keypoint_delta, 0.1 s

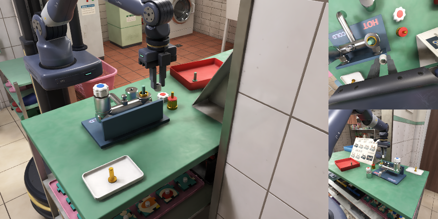R -18 403 792, -1 100 1, 82 0 58, 22. Base. Camera 552, 0 54 84, 100 -1 0

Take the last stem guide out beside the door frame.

R531539481520500512484500487 B500500500
